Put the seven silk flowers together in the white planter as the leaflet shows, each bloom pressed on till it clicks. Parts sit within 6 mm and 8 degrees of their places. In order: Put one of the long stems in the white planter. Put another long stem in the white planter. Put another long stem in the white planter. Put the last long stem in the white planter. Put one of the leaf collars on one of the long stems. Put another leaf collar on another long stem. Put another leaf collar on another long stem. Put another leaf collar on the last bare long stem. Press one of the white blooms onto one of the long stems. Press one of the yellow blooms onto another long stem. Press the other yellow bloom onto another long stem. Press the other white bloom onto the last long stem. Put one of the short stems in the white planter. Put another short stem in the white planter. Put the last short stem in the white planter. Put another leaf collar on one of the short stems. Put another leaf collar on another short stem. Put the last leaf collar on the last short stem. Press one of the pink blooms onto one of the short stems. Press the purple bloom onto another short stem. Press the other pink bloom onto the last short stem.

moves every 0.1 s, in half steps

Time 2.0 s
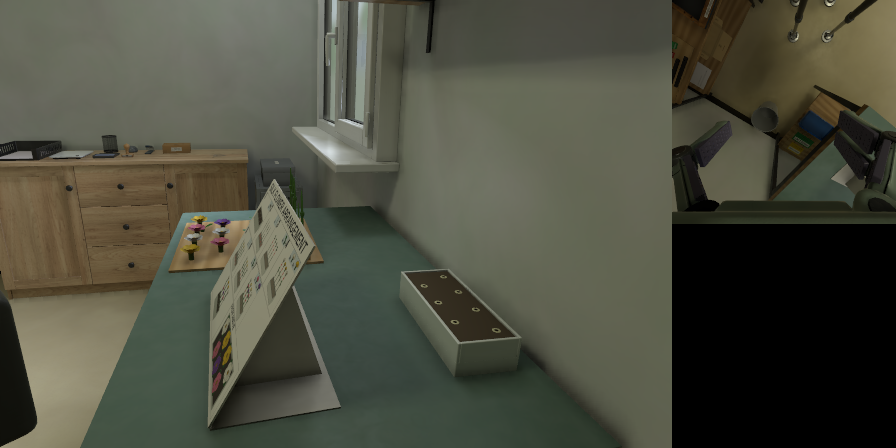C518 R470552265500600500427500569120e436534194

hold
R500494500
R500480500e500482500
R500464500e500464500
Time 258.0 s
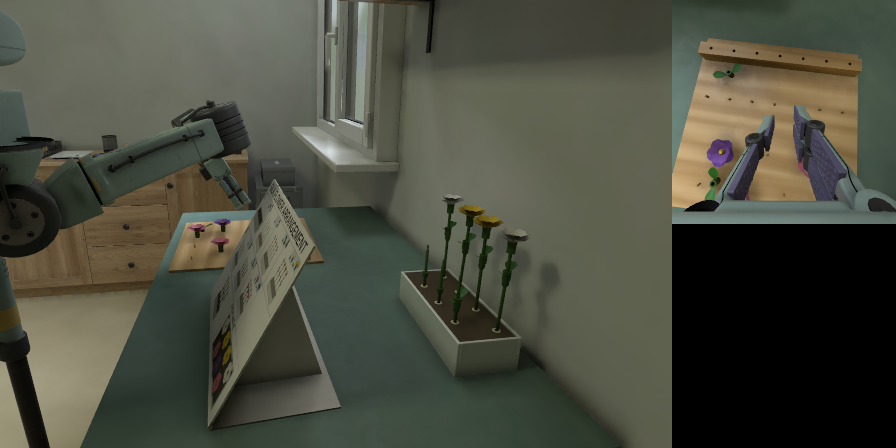C518 R430589555548586515531499405024e443530466

R410528551502504501500
R410530551e426514567
R405532554500502500500
R408528553
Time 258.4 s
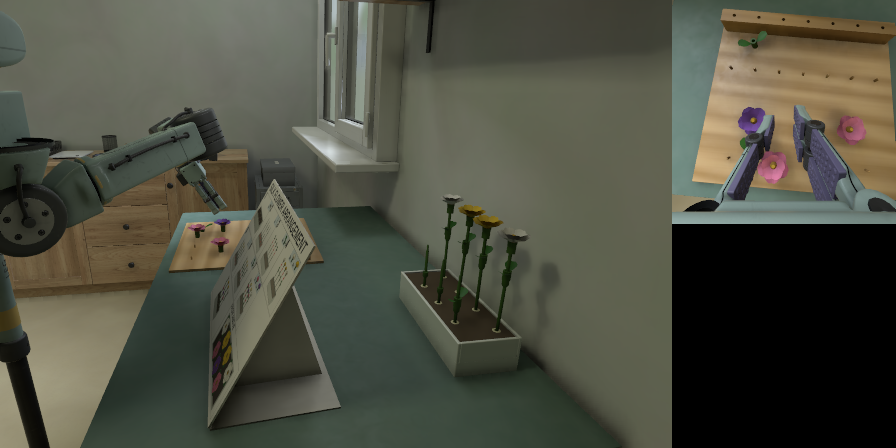C518 R410596566548586514528499404024e427534481

R413526550
R424524543
R439520534
R461514522
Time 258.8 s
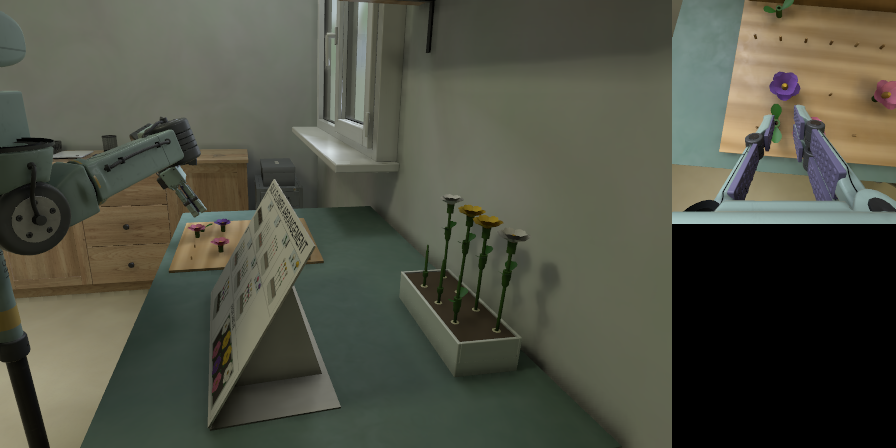C518 R394601575548587513528499404024e410540490

R481506512
R492502506
R497502501
hold
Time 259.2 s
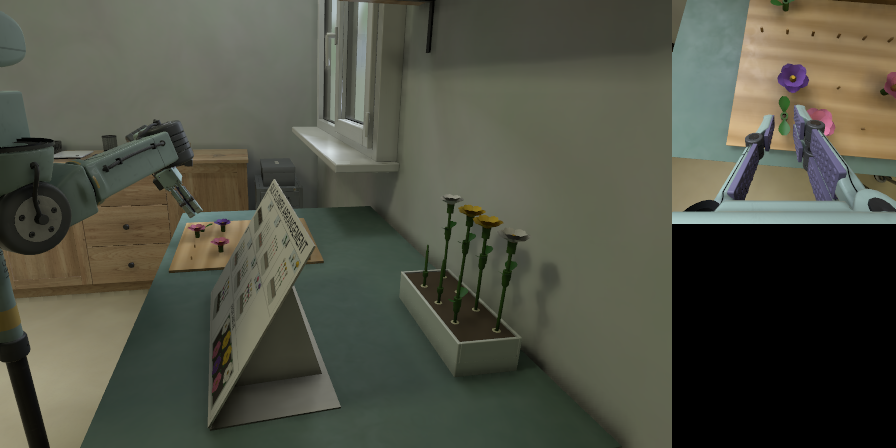C518 R390602577548586514528499404024e407541492

hold
hold
R500508500
R500518500
R502530501
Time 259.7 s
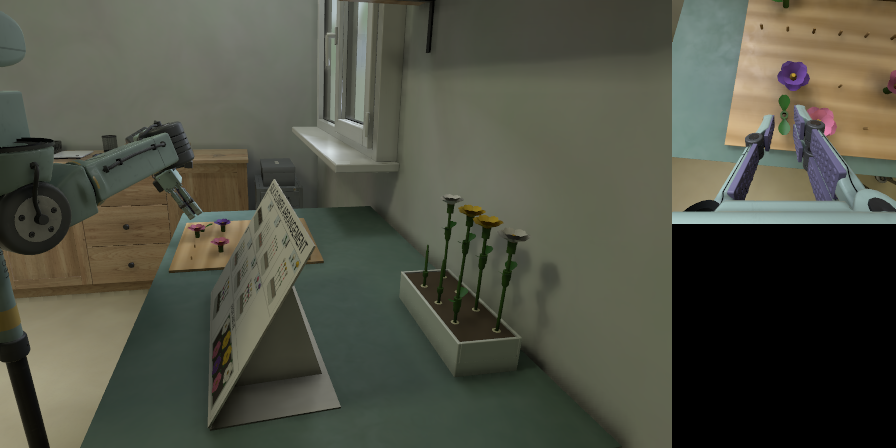C518 R390604577548586514528500404024e407542492

R501534503
R500534500
R500532500
R500528500
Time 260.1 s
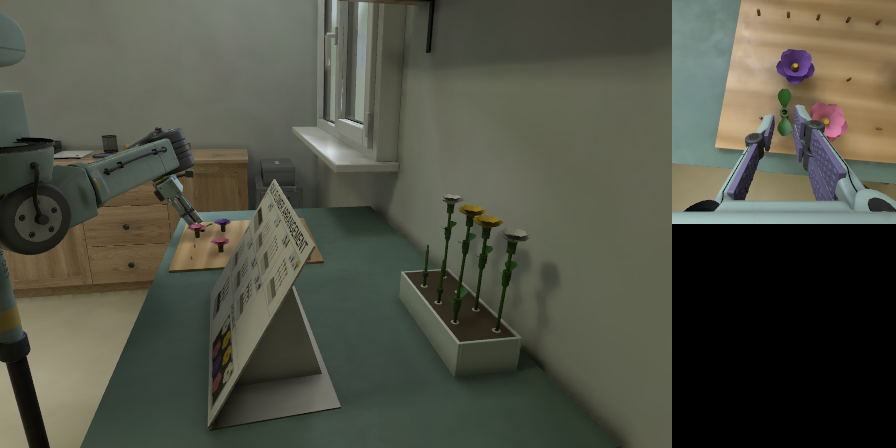C518 R390610577548587514528500404024e407546492

R500522500
hold
R500504500501500503500
R500500500501500503492
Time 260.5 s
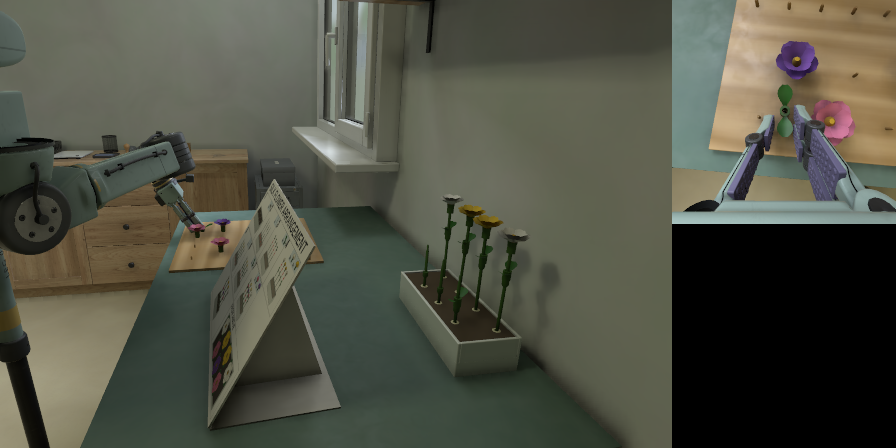C518 R390614577548587514528500404024e408547492

R500500500500500500500
hold
hold
hold
hold
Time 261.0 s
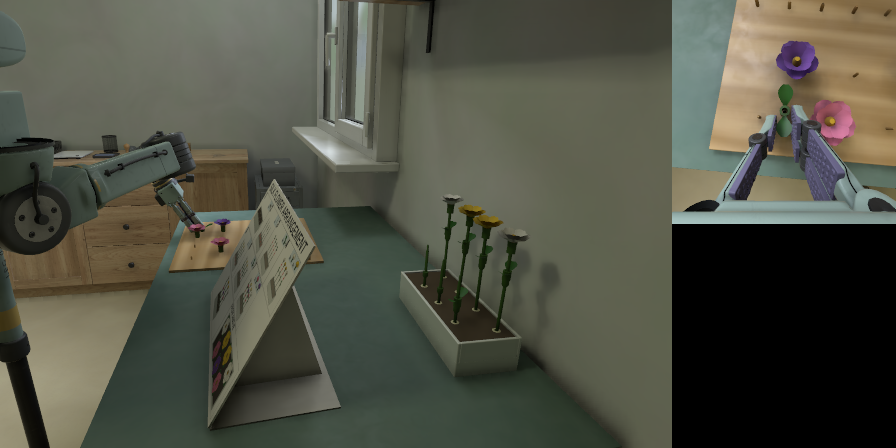C518 R390614577548587514528500404018e408547492

R500488500
R500474500
R500460500
R503452499
